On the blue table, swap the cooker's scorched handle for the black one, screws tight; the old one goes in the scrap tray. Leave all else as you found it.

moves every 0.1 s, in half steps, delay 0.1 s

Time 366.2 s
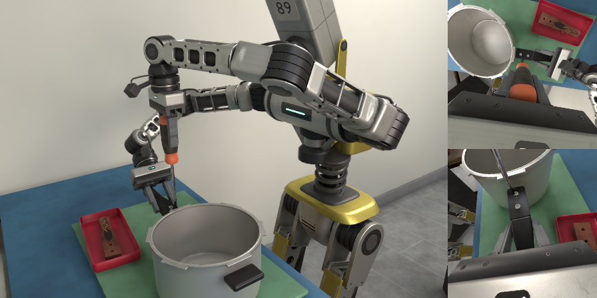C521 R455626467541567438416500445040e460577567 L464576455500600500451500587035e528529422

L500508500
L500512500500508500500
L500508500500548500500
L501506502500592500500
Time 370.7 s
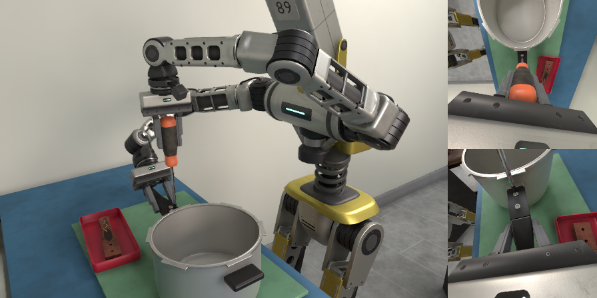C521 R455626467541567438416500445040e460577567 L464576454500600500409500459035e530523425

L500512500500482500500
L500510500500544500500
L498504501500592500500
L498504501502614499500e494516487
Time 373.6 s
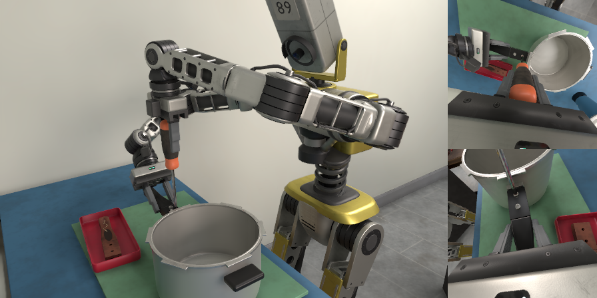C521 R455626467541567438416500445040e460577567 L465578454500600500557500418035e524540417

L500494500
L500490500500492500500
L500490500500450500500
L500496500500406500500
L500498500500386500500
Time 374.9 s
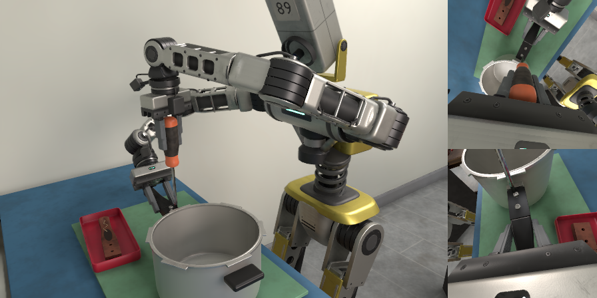C521 R455626467541567438416500445040e460577567 L464576454500600500560500580035e526534419

L498500501501382502500e507480509
L500500500500382500500
L500498500500382500500
L500498500500380500500
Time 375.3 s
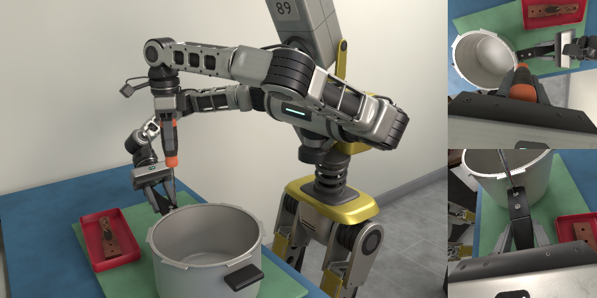C521 R455626467541567438416500445040e460577567 L464577454500600500477500597035e528530421

L500498500500380500500
L499500498500382500500
L499500498500382500500
L500500500500382500500e508478514
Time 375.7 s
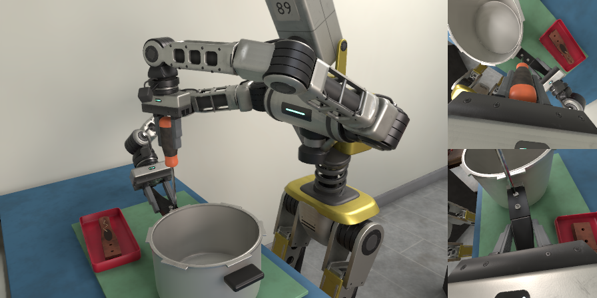C521 R455626467541567438416500445040e460577567 L464576454500600500410500544035e529527423

L500498500500382500500
L502498499500382500500
L501500498500388500500
L501506498500430500500
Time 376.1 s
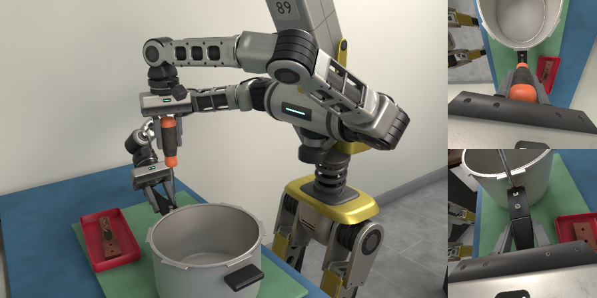C521 R455626467541567438416500445040e460577567 L464576454500600500409500459035e530523426

L500512500500482500500
L500510500500544500500
L499504502500592500500
L498504501500616500500
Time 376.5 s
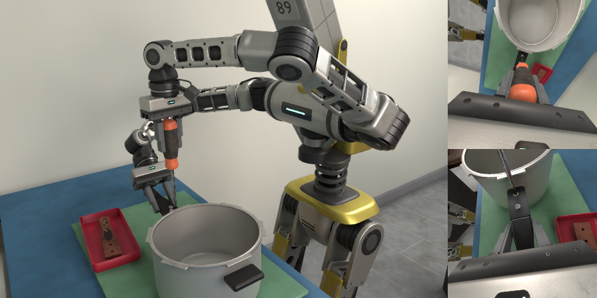C521 R455626467541567438416500445040e460577567 L464578454500600500417500444035e531523426

L498504501502620499500
L500504500502620499500
L501504502502622499500
L501504502502622499500
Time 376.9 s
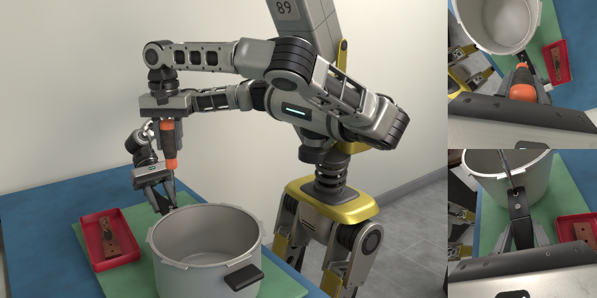C521 R455626467541567438416500445040e460577567 L464578454500600500403501525035e529527423

L500504500502620499500e495514489
L500504500502620499500
L502504501502622499500
L502504501500622500500
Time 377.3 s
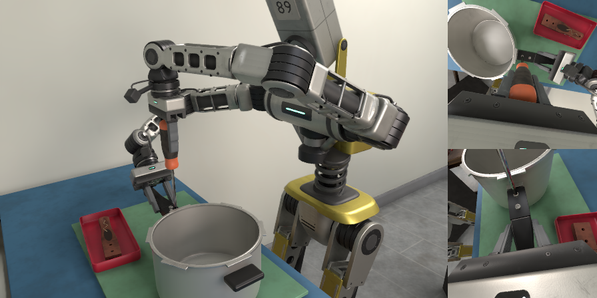C521 R455626467541567438416500445040e460576567 L464578454500600499458501591035e527530421

L502504499502622499500
L500504500502620499500
L500504500502620499500
L502504499500622500500
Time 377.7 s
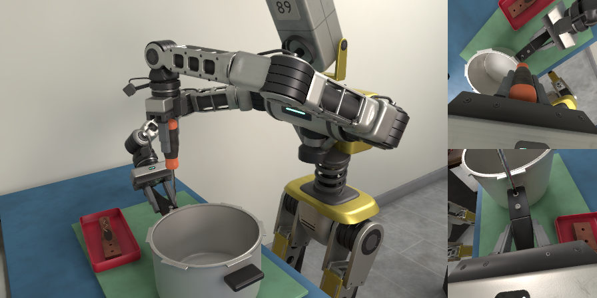C521 R455626467541567438416500445040e460576567 L464578454500600499543501590035e526534419

L502504499500622500500
L499504498500620500500
L499504498501620498500
L499504498499620498500
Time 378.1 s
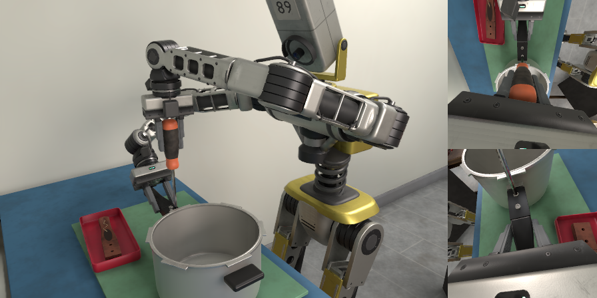C521 R455626467541567438416500445040e460576567 L465578454499600499597501524035e525537418

L499504498500622500500e498508499
L499504498500622500500
L499504498500612500500
L499504498500572500500
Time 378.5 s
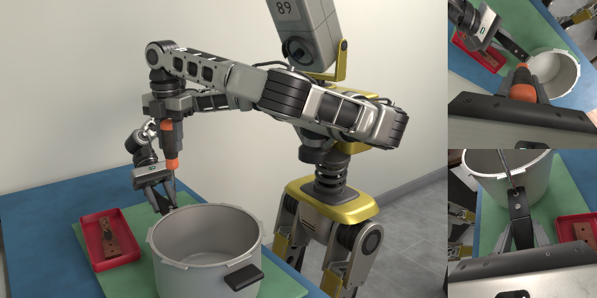C521 R455626467541567438416500445040e460577567 L465578454500600500580500440035e525539417

L499504498500528500500
hold
hold
L498496501
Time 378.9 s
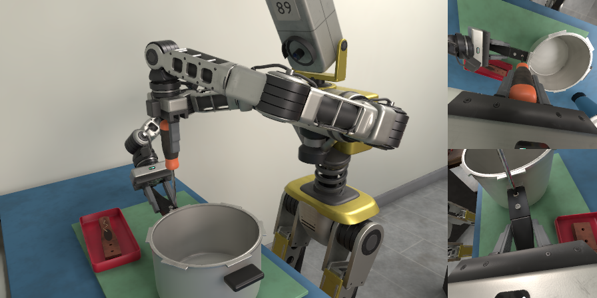C521 R455626467541567438416500445040e460577567 L465578454500600500558500418035e524540417

L500490500500494500500
L500490500500452500500
L500494500500408500500
L500498500500386500500
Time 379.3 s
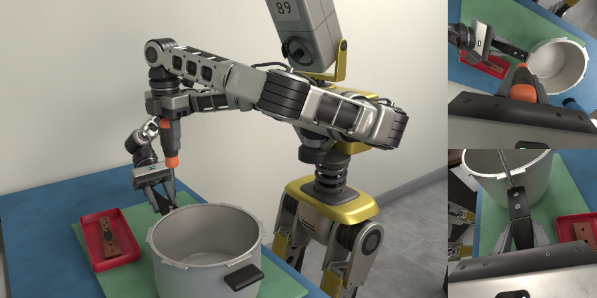C521 R455626467541567438416500445040e460577567 L464577454500600500576500435035e524539418

L500498500500382500500
L500498500500382500500
L501500502500382500500
L501500502500380500500
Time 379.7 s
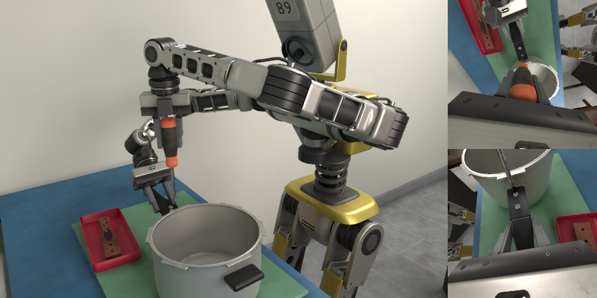C521 R455626467541567438416500445040e460577567 L464577454500600500599500515035e525537418

L500500500500380500500e507480504
L500498500500382500500
L500498500498382501500
L500500500500382500500
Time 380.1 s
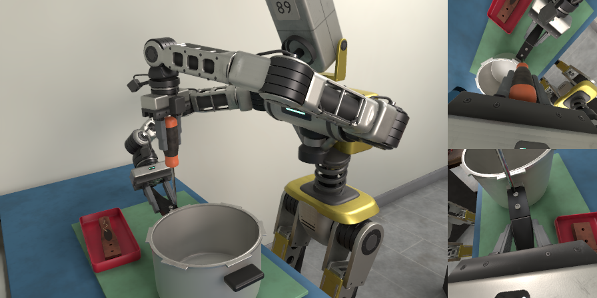C521 R455626467541567438416500445040e460576567 L464577454500600500551500586035e526533419

L500500500500382500500
L500498500500382500500
L498498501500380500500
L500498500500380500500
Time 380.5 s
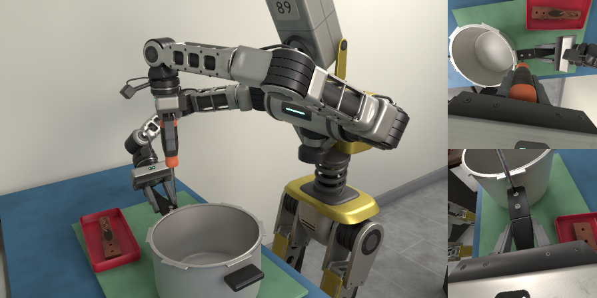C521 R455626467541567438416500445040e460577567 L464576454500600500466500594035e527531420

L500500500500382500500e508480512
L500500500500382500500
L499500498500382500500
L499498498500382500500
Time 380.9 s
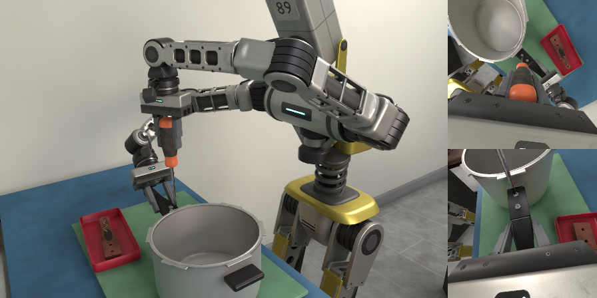C521 R455626467541567438416500445040e460577567 L464577454500600500406500534035e529527423

L500498500500382500500
L502498499500380500500
L502500499500388500500
L502508499500430500500
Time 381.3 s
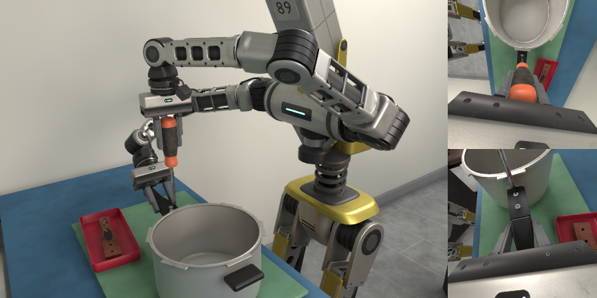C521 R455626467541567438416500445040e460577567 L464577454500600500414500449035e530523425

L500512500500482500500
L499510498500544500500
L498504501502594499500
L498504501502616499500e492516488
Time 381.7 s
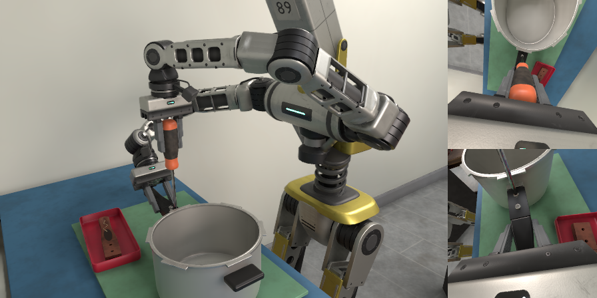C521 R455626467541567438416500445040e460577567 L464578454500600500412500452035e530523426

L499504502502620499500
L501504502500620500500
L501504502500622500500
L500504500502622499500
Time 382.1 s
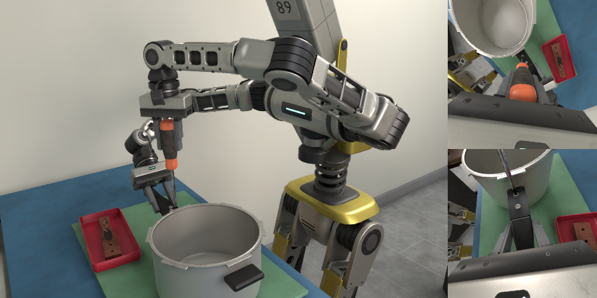C521 R455626467541567438416500445040e460577567 L464578454500600499407501536035e529526423

L500504500502620499500
L500504500502620499500
L502504499502622499500
L502504499502622499500
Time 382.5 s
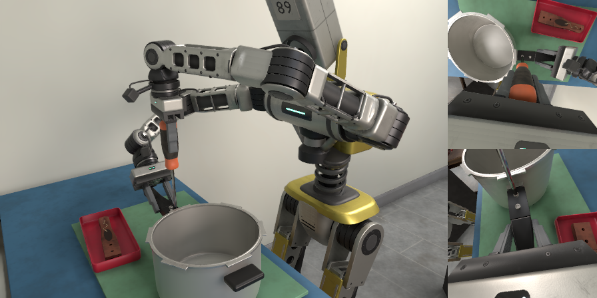C521 R455626467541567438416500445040e460577567 L464578454500600499469501595035e527530421

L502504501500620500500
L501504502500620500500
L500504500501620498500e497512497
L499504498501620498500
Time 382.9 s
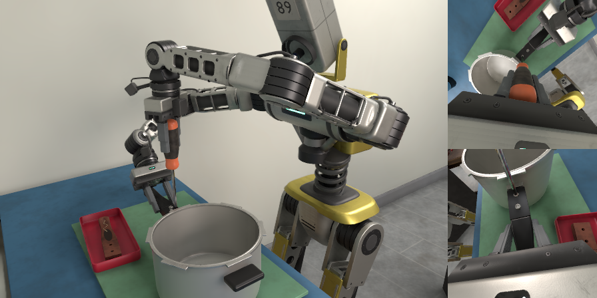C521 R455626467541567438416500445040e460577567 L464578454500600499553501585035e526534419

L502504499500622500500
L502504499500622500500
L499504498502620499500
L499504498501620498500
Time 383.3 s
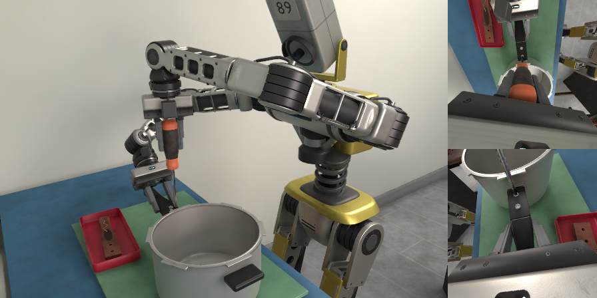C521 R455626467541567438416500445040e460577567 L465578454499600499599501513035e526536418

L499504498500622500500
L499504498500622500500
L499504498500612500500
L499504498500572500500
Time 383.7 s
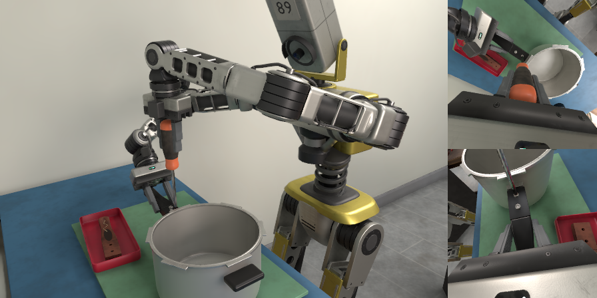C521 R455626467541567438416500445040e460577567 L464578454500600500574500432035e524540417

L500504500500528500500
hold
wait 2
L499496498
L499490498500494500500
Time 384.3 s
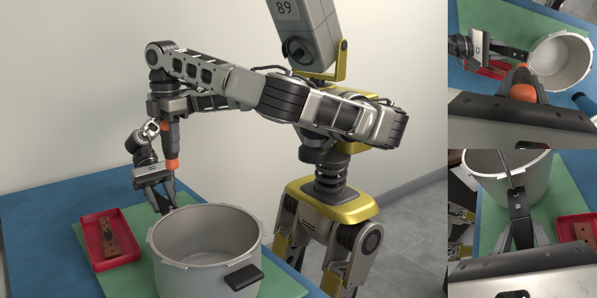C521 R455626467541567438416500445040e460577567 L465578454500600500558500418035e524541417

L500490500500452500500
L501494502500406500500
L500498500500386500500
L500498500500382500500e507482502
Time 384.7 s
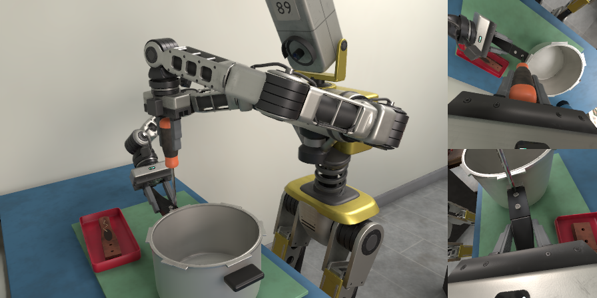C521 R455626467541567438416500445040e460577567 L464577454500600500582500443035e524539418

L500498500500382500500
L501498502501382502500
L501500502501382502500
L500500500500380500500
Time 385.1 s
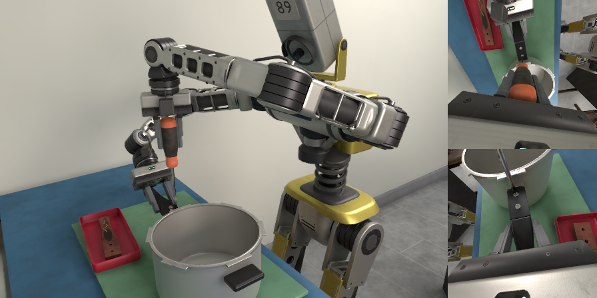C521 R455626467541567438416500445040e460576567 L464577454500600500597500526035e525536418

L500500500500380500500
L500498500500382500500
L500498500500382500500e507480510
L500500500500382500500
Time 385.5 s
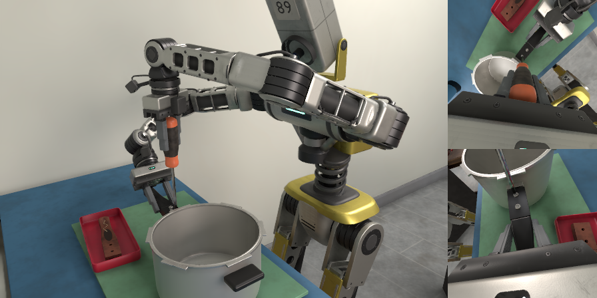C521 R455626467541567438416500445040e460576567 L464577454500600500541500591035e526533419

L500500500500382500500
L498498501500382500500
L498498501500380500500
L500500500500380500500
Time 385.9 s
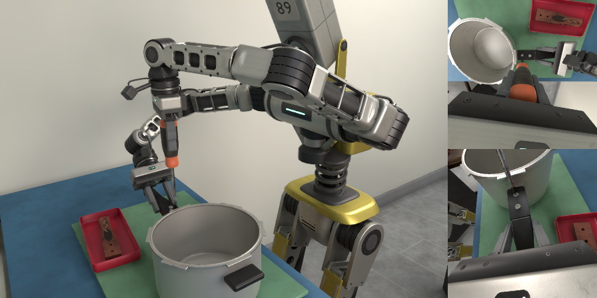C521 R455626467541567438416500445040e460577567 L464577454500600500456500590035e528530421

L502500499500382500500
L499500498500382500500
L499498498500382500500e508478514
L499498498500382500500
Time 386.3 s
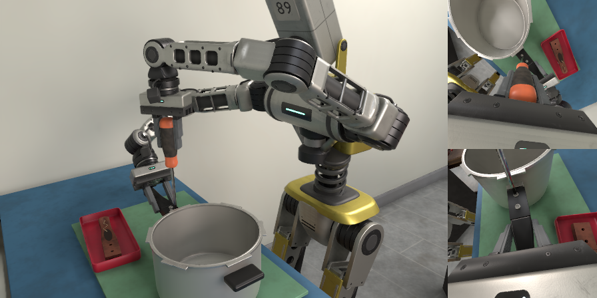C521 R455626467541567438416500445040e460577567 L464577454500600500403500523035e529527423

L502498499500382500500
L502500499500388500500
L500506500500430500500
L500512500500482500500
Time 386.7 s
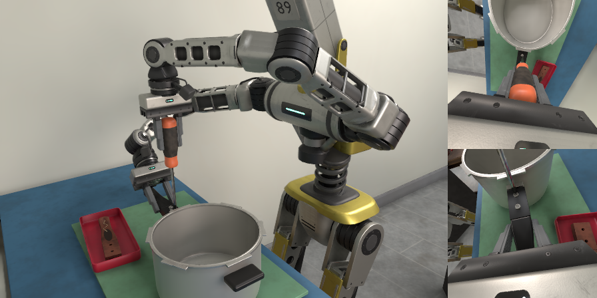C521 R455626467541567438416500445040e460577567 L464577454500600500419500442035e531522426

L500510500500544500500
L498504501502594499500
L498504501502616499500
L500504500502620499500
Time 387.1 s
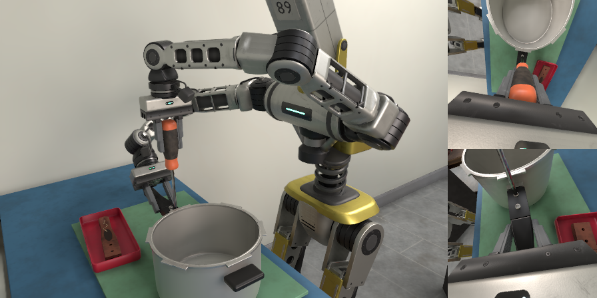C521 R455626467541567438416500445040e460577567 L464578454501600500408500462035e530524425

L501504502501620502500
L501504502500620500500
L500504500502620499500
L500504500502622499500e495514489
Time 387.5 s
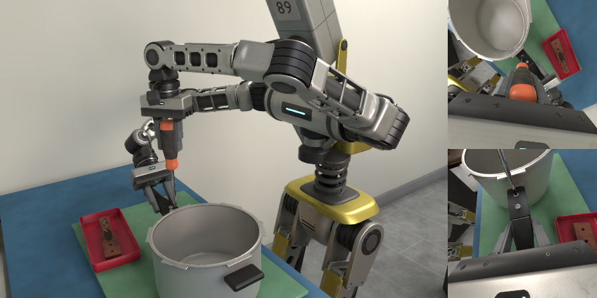C521 R455626467541567438416500445040e460577567 L464578454500600499411501546035e528528422

L500504500502622499500
L501504502500620500500
L501504502500620500500
L502504499502622499500
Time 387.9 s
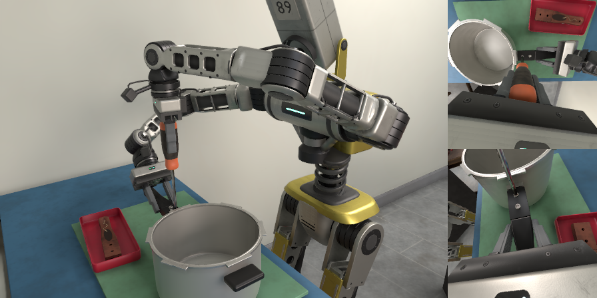C521 R455626467541567438416500445040e460576567 L464578454500600499479501598035e527531420

L502504499502622499500
L502504499502620499500
L500504500499620498500
L500504500499620498500
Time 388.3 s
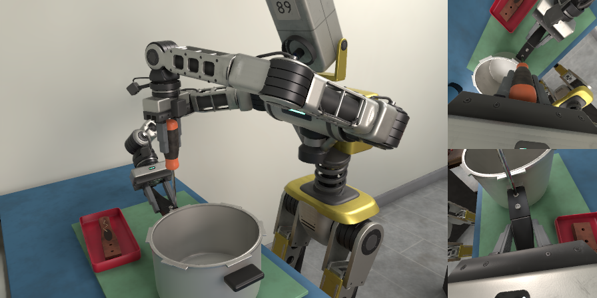C521 R455626467541567438416500445040e460576567 L464578454499600499562501578035e526535418

L499504498502620499500
L501504498502622499500
L499504498500622500500
L499504498500620500500
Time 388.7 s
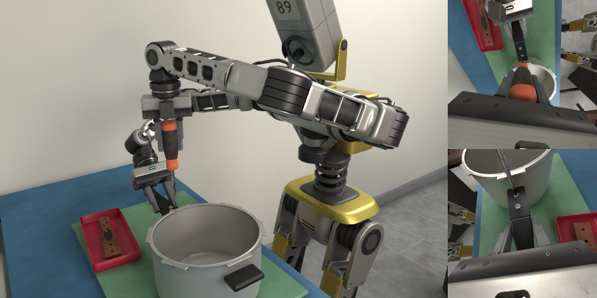C521 R455626467541567438416500445040e460576567 L465578454500600500600500502035e525538417

L499504498500620500500e498508499
L499504498500612500500
L499504498500572500500
L498504499500528500500
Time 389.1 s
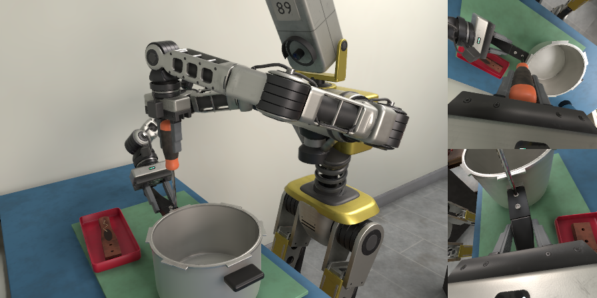C521 R455626467541567438416500445040e460577567 L465578454500600500567500426035e525540417

hold
L500504500500502500500
L500502500
L500496500
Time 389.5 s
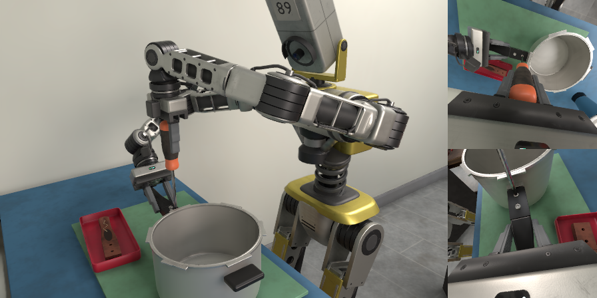C521 R455626467541567438416500445040e460577567 L464578454500600500558500418035e524540417

L500490500500492500500
L500490500500452500500
L500494500500408500500
L500498500500386500500
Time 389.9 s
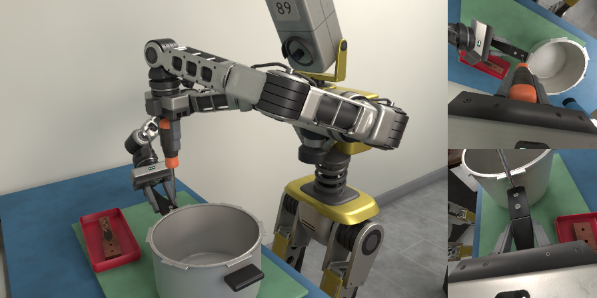C521 R455626467541567438416500445040e460577567 L464577454500600500575500434035e524540418

L500498500500382500500
L501500502500382500500
L501500502500382500500
L501498502500380500500
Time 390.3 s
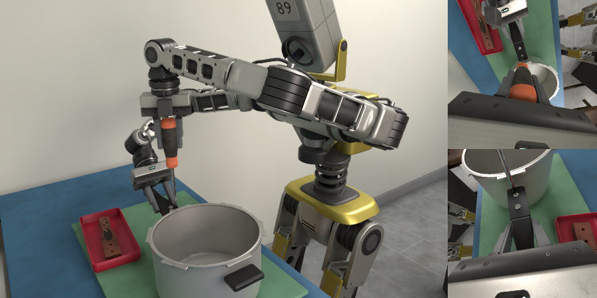C521 R455626467541567438416500445040e460577567 L464577454500600500599500515035e525537418

L500498500498380501500e508478506
L500500500500382500500
L500498500500382500500
L500500500500382500500
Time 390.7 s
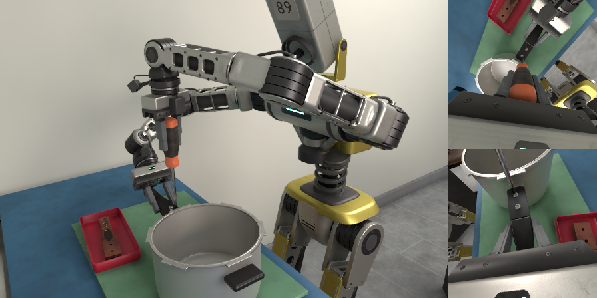C521 R455626467541567438416500445040e460577567 L464577454500600500551500586035e526534419

L498500501498382501500
L500500500500380500500
L499498498500380500500
L499498498500382500500
